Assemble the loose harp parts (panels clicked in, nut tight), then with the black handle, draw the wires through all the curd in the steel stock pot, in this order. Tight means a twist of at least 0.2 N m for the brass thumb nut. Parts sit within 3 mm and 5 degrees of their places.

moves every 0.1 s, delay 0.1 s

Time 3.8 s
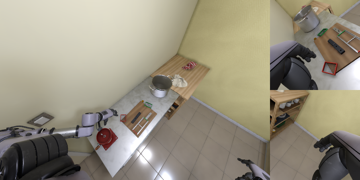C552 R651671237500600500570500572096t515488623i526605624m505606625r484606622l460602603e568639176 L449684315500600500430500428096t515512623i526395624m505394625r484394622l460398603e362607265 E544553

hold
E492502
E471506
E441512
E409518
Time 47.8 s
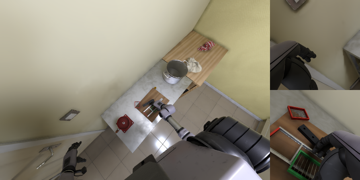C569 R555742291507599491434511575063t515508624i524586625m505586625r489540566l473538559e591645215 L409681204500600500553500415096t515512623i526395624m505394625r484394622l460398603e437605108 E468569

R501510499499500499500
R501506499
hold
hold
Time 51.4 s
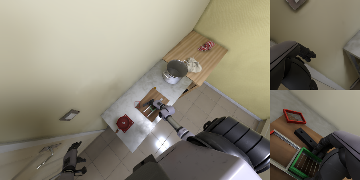C569 R552743294497600503434496575052t515513624i524581626m505581625r488543556l472539551e591645216 L409681204500600500553500415096t515512623i526395624m505394625r484394622l460398603e437605108 E468569

R500501500t502518497i499491499m500491498l500501500
Rt501506500i500497500m500497500
Rt500499500i500501500m500501500l500499500
Rl500499500
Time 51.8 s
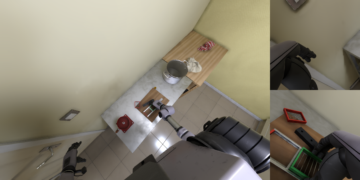C569 R552743294497600503434496575056t515511625i524582626m505582626r488543556l472539551e591645216 L409681204500600500553500415096t515512623i526395624m505394625r484394622l460398603e437605108 E468569

Ri500501500m500501500
Rt500499500i500501500m500501500
Rt500498500i500503500m500503500
Rt500497500
R500499500r500499502l500500502
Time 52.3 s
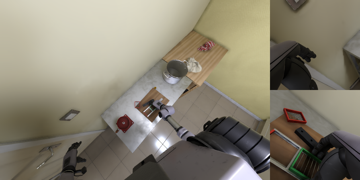C569 R552743294497600503434496575060t515509625i524585626m505585625r488543556l472539551e591645216 L409681204500600500553500415096t515512623i526395624m505394625r484394622l460398603e437605108 E468569

R500497500t500499500r500498504l500499503
R500494500r500499505l500499505
R500493500498500499500r500499505l500499505
R500494500497500497500r500499505l500499504
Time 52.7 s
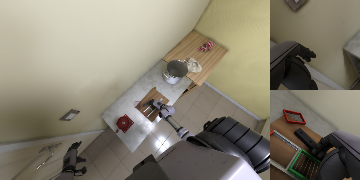C569 R552741294498600501434498575062t515508625i524585626m505585625r489541562l473538557e592645215 L410681204500600500553500415096t515512623i526395624m505394625r484394622l460398603e437605108 E468569

R500496501r500499504l500500503
R500499500499500499500r500499503
R500500500l500500501
Rr500500501
Rt500501500i500499500m500498500
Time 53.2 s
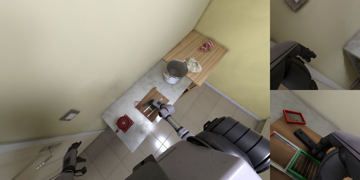C569 R552740294500600500434500575062t515508625i524585626m505585625r489540566l473538559e592645215 L409681204500600500553500415096t515512623i526395624m505394625r484394622l460398603e437605108 E468569

Rt500505500i500495500m500495500
R500501500t500508500i499492500m500491500
Rt500510500i499490500m500495500
Rt500504500i500495500m500495500
Rt500503500i500497500m500496500
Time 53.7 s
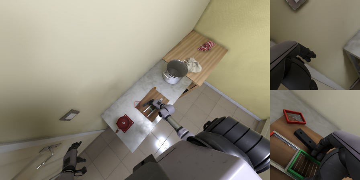C569 R552740294500600500434500575044t515517625i523575626m505577626r489540566l473538559e591645215 L409681204500600500553500415096t515512623i526395624m505394625r484394622l460398603e437605108 E468569

Ri500497500m500498500
Rt501509499i500494499m500495499r500500498l500500499
Rt500502500i500500499m500499500r500500501l500500501
Ri500502500r500500501l500500501
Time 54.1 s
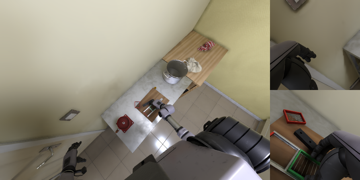C569 R552740294500600500434500575034t515522624i523571625m505573625r489540565l473538559e591645215 L409681204500600500553500415096t515512623i526395624m505394625r484394622l460398603e437605108 E468569

Rr500500501
hold
hold
R500503500
R500506500
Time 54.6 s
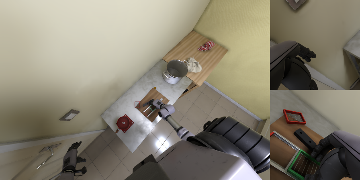C569 R552741294500600500434500575038t515520625i523574625m505573625r489540566l473538560e591645215 L409681204500600500553500415096t515512623i526395624m505394625r484394622l460398603e437605108 E468569

R500506500
R501507499
R501508498
R502510497m500502501
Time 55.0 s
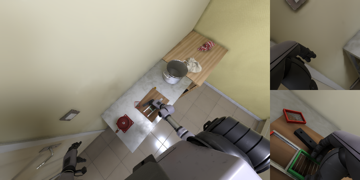C569 R552742294499600501434499575038t515519625i523572625m505572625r489540566l473538560e591645216 L410682204500600500553500415096t515512623i526395624m505394625r484394622l460398603e437605108 E468569

R502511497i500502501
R502511496m500503501
R502511496i500503501
Rm500504500
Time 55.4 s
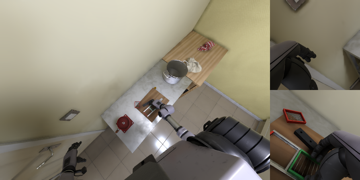C569 R552742295499600501434498575038t515518625i523572625m505571625r489540566l473538560e591646216 L410682204500600500553500415096t515512623i526395624m505394625r484394622l460398603e437605108 E468569

Rt501503500i500504502m500505501
Ri500505501m500505501
R502510496t501501499i501507501m500507501
R502504496t501497499i501512501m500511501
R501496497498499498500t501492500i502516501m500515501
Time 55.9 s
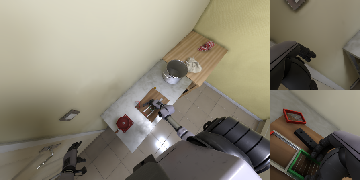C569 R552742294499600501434499575042t515519624i523575625m505577625r489540566l473538560e591645216 L410682204500600500553500415096t515512623i526395624m505394625r484394622l460398603e437605108 E468569

R496483499499495499500t500488500i502520500m500517500
R488473502500489499500t499490500i501511499
R473476503500481499500i500501500m500501500
R455485505499475500500i500496500m500496500
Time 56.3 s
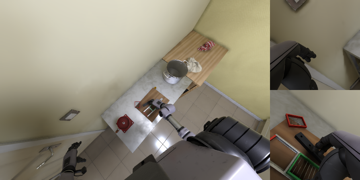C569 R547734296501600500423500564071t515506624i525592625m505592625r489540566l473538560e592646217 L409682207500600500553500415096t515512623i526395624m505394625r484394622l460398603e436606111 E468569

R445493507499473501500i500496500
R445497507500473501500
R445499506500474500500
R448500506499475500500
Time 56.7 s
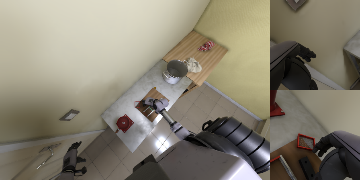C569 R527732297500600500406500534068t515505624i524588625m505589625r489540566l473538560e577651224 L410681204500600500553500415096t515512623i526395624m505394625r484394622l460398603e437605108 E468569

R454501506499478501500
R463503505500481501500
R475509502500486500500
R486515501500491500500
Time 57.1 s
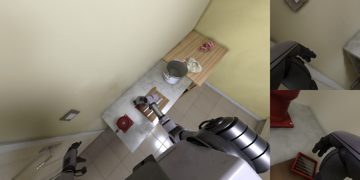C569 R508733299500600500400500501068t515505624i524588625m505588625r489540566l473538560e562653234 L409681204500600500553500415096t515512623i526395624m505394625r484394622l460398603e437605108 E468569

R495514500499495500500
R499510500
R500505501500500500500
hold
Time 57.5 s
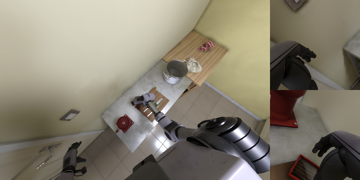C569 R507738299500600499400500497068t515505624i524588625m505588625r489540566l473538560e560652238 L409681204500600500553500415096t515512623i526395624m505394625r484394622l460398603e437605108 E468569

R500500500
hold
R500501500
R501505500
R501510501
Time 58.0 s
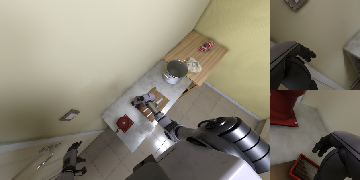C569 R507739299500600499400500497068t515505624i524588625m505588625r489540566l473538560e560652238 L409681204500600500553500415096t515512623i526395624m505394625r484394622l460398603e437605108 E468569

R501514501
R500516501
R500512500
R500507500
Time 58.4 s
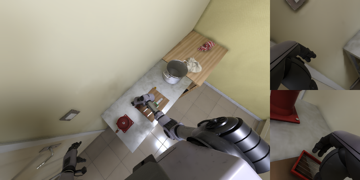C569 R507745299500600499400500497068t515505624i524588625m505588625r489540566l473538560e558652242 L409681204500600500553500415096t515512623i526395624m505394625r484394622l460398603e437605108 E468569

hold
hold
hold
Rt500505500i500496500m500496500
Rt500507500i499494500m500493500
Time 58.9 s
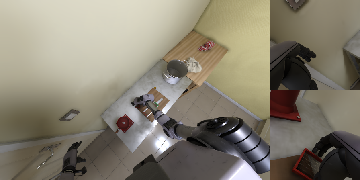C569 R507745299500600499400500497068t515505624i524588625m505588625r489540566l473538560e558652242 L409681204500600500553500415096t515512623i526395624m505394625r484394622l460398603e437605108 E468569

Ri499494500m500490500
Rt500506500i499495500m500495500
Rt500505500i499495500m500496500
Rt500507500i500498500m500498500r500500499l500500499
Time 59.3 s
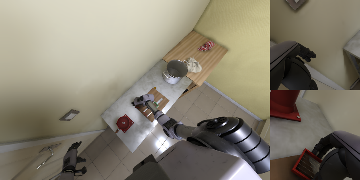C569 R507745299500600499400500497055t515509624i523580625m505580625r489540566l473538560e558652242 L409681204500600500553500415096t515512623i526395624m505394625r484394622l460398603e437605108 E468569

Rt501518499i500494500m500493499r500500497l500500498
Rt502529496i499489499m500488497l500500497
Rt502530494i499487498m500487496r500500497
Rt503531494i499485498m500485496r500500497l500500498
Rm500484496r500500497l500500498
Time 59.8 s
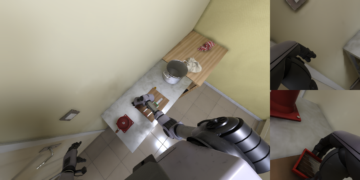C569 R507745299501600499400501497052t514512624i523580625m505579625r489540562l473538557e558652242 L409681204500600500553500415096t515512623i526395624m505394625r484394622l460398603e437605108 E468569

Ri499485498r500500497l500500498
Rt503530494r500501497l500500498
R500498500t503528495i499486498m500486497r500501497l500501498
R500494500t503527495i499487498m500487497l500501498
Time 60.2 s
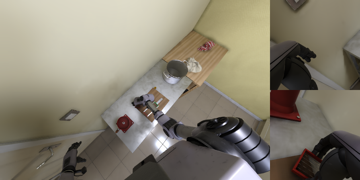C569 R507745299500600499400500497052t514512624i523579625m505579625r488541558l473538554e558652242 L409681204500600500553500415096t515512623i526395624m505394625r484394622l460398603e437605108 E468569

R501486500500503500500r500501498l500501498
R502477499500508500500t502526495i499488498l500501498
R509473493500515500500r500501499
R521476485500522500500
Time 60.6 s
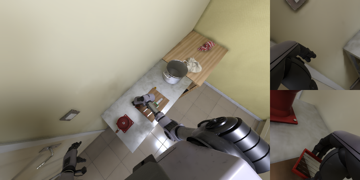C569 R508736298500600499400500509052t515512624i523579625m505579625r488542556l472539552e562652233 L409681204500600500553500415096t515512623i526395624m505394625r484394622l460398603e437605108 E468569

R534483478500527500500m500488497r500501499l500501499
R541492474500529500500t502525496
R543498473500528500500
R542501473500527500500
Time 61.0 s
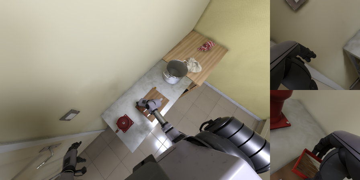C569 R524731288500600499412501547052t514512624i523579625m505579625r488543555l472540551e574648212 L409681204500600500553500415096t515512623i526395624m505394625r484394622l460398603e437605108 E468569

R535506477500524500500
R526513483500521499500
R516518489500516499500
R507520495500510500500
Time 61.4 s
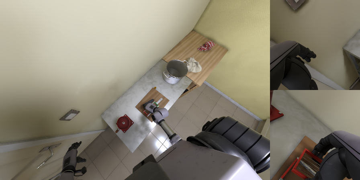C569 R536736280500600498430501572052t514512624i523579625m505579625r488543555l472540551e578644202 L409681204500600500553500415096t515512623i526395624m505394625r484394622l460398603e437605108 E468569

R502517499500506500500
R500511500
R500506499
hold
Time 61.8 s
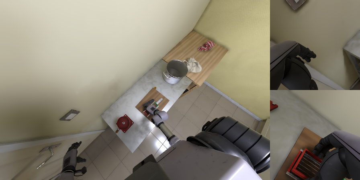C569 R536741280500600498434501575052t514512624i523579625m505579625r488543555l472540551e577645203 L409681204500600500553500415096t515512623i526395624m505394625r484394622l460398603e437605108 E468569

hold
hold
R499501502500499500500t503526495m500487497
R498502503
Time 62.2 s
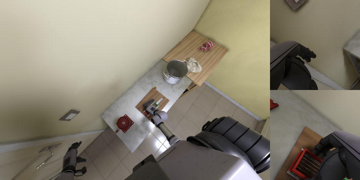C569 R536742281500600498434501575052t515512624i523579625m505579625r488543555l472540551e577645204 L409681204500600500553500415096t515512623i526395624m505394625r484394622l460398603e437605108 E468569

R498503503500499500500
R499504500
hold
R500502500t502520497i499490499m500490498
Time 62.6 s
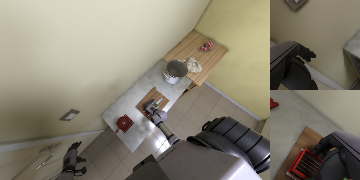C569 R536743281500600498433501574052t515512624i523580625m505579625r488543555l472540551e576645205 L409681204500600500553500415096t515512623i526395624m505394625r484394622l460398603e437605108 E468569

Rt501507500i500497500m500497500
Rt500499500i500501500m500501500
hold
Ri500501500m500501500
Rt500500499i500501500m500501500
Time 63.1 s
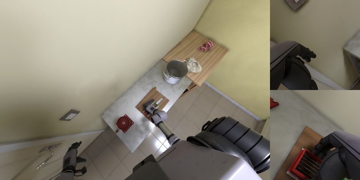C569 R536743281500600498433501574056t515510624i524581625m505581625r488543555l472540551e576646205 L409681204500600500553500415096t515512623i526395624m505394625r484394622l460398603e437605108 E468569

Rt500498500i500503500m500503500
Rt500496500i500504500m500504500
Rt500497500i500502500r500499501l500500501
Rt500500501r500499505l500499504
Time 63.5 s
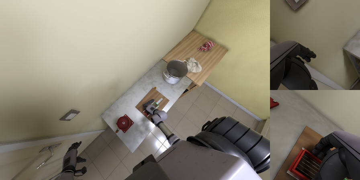C569 R536743281500600498433501574063t515507624i524585625m505585625r488543556l472540551e576646205 L409681204500600500553500415096t515512623i526395624m505394625r484394622l460398603e437605108 E468569

Rt500501500r500498507l500499504
R500497500t500502500r500498507l500499505
R500494500i500498500m500498500r500499506l500498506
R501493499501500500500t500504500i499495500m500495500
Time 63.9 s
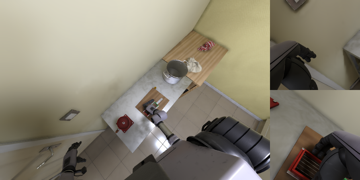C569 R536742281500600498433501574061t515508624i524585625m505585625r489540563l473539556e577645205 L409681204500600500553500415096t515512623i526395624m505394625r484394622l460398603e437605108 E468569

R501494499t500507500i499492500m500492500r500500502
R501496499t500510500i500495500m500495500
Rt500505500i500495500m500495500
Rt500504500i500496500m500496500
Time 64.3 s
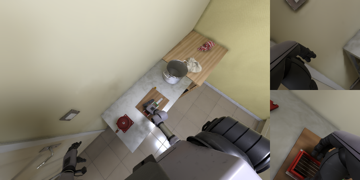C569 R536740281500600499433500574045t515517624i523577625m505577625r489540566l473537560e577645203 L409681204500600500553500415096t515512623i526395624m505394625r484394622l460398603e437605108 E468569

R500500500t500499500i500499500m500499500
Rt500508499i500496499m500496499r500500499l500500499
Rt500501500i500499500m500499500r500499500
Rt500503500i500499500m500498500r500499500
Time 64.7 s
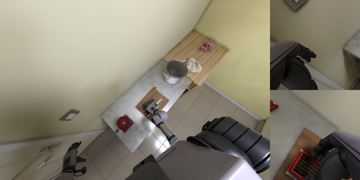C569 R536740281500600499433500574037t515521624i523573625m505573625r489540566l473537559e577645203 L409681204500600500553500415096t515512623i526395624m505394625r484394622l460398603e437605108 E468569

R500503500t500499500i500501500m500501500r500500501
R500506500l500500501
R500507500t500499500
R500506500
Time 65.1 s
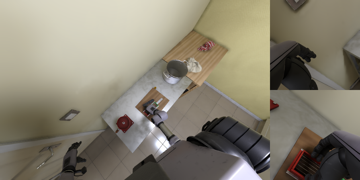C569 R536741281499600499433500574038t515520624i523573625m505573625r489540567l473537560e577645204 L409681204500600500553500415096t515512623i526395624m505394625r484394622l460398603e437605108 E468569

R501508498i500501501m500501501
R502509498i500502501
R502510497i500503502
R502511497t500502501m500503502
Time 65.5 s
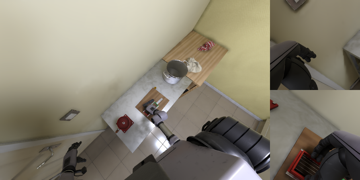C569 R536742281499600500433499574038t515518624i523572625m505572624r489540567l473537560e577645204 L409682204500600500553500415096t515512623i526395624m505394625r484394622l460398603e437605108 E468569

Ri500504502
R503511497499500498500i500505502m500505502
Rt500503500i501506502
Rt500503499i501507501m500506501
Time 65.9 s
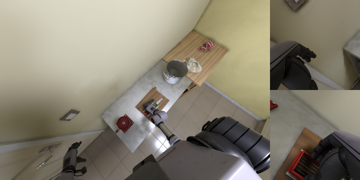C569 R536742281498600501433498574038t515518625i523571625m505571625r489540567l473537560e577645204 L409682204500600500553500415096t515512623i526395624m505394625r484394622l460398603e437605108 E468569

R503510497t500504499
R503504497t500503499i501508501m500507501
R502495498
R501483504499503498500i501506501m500505501
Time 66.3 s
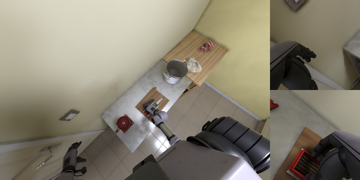C569 R537741280499600500433500574041t515521624i523577626m505577626r489540567l473537560e577645203 L410682204500600500553500415096t515512623i526395624m505394625r484394622l460398603e437605108 E468569

R500472513500506499500t500498500i500499500m500499500
R502476528500508500500i500496499m500497499
R504486542500510500500m500496499
R504494547500510499500
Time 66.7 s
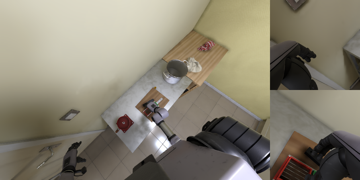C569 R537732291500600500442500581041t515520624i523575625m505575625r489540567l473537560e578646207 L410681204500600500553500415096t515512623i526395624m505394625r484394622l460398603e437605108 E468569

R503500539500508499500i500499500
R502508526500506500500
R501514515500504500500
R500515507500502500500
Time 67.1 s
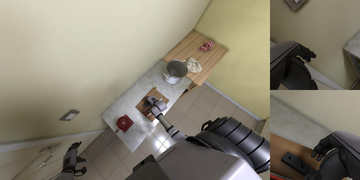C569 R538735304500600499450501587040t515519624i523574625m505574625r489540567l473537560e577649217 L410681204500600500553500415096t515512623i526395624m505394625r484394622l460398603e437605108 E468569

R500511502
hold
hold
hold
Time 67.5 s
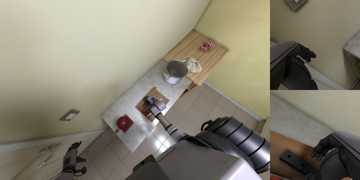C569 R538737304500600499450500587040t515519624i523574625m505574625r489540567l473537560e577650219 L409681204500600500553500415096t515512623i526395624m505394625r484394622l460398603e437605108 E468569

R500502500t500502500i500497500m500497500
R500504501t500504500i500495500m500495500
R500505501
R500505501t500503500i500495500m500495500
R500504500500499500500t500503500i500495500m500495500
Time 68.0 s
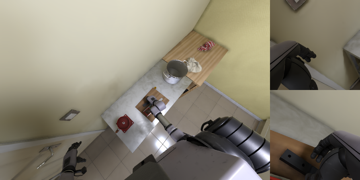C569 R538739305500600499450501587031t515523624i522569625m505569625r489540567l473537560e576650220 L409681204500600500553500415096t515512623i526395624m505394625r484394622l460398603e437605108 E468569

Rt500503500i500495500m500495500
R500501500t500503500i500495500m500495500
R500503500t500503500i500495500m500495500
R500504500t500504500i500495500m500495500
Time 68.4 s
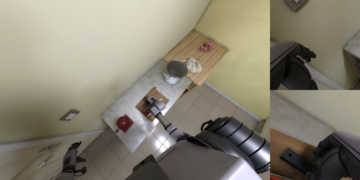C569 R538740305500600499450500586021t515527624i522562625m505562625r489540567l473537560e576650220 L409681204500600500553500415096t515512623i526395624m505394625r484394622l460398603e437605108 E468569

R500504500t500504500i500495500m500495500
R500505500t500504500i500496500m500496500
R500500499t500504500m500498501
Rt500504500
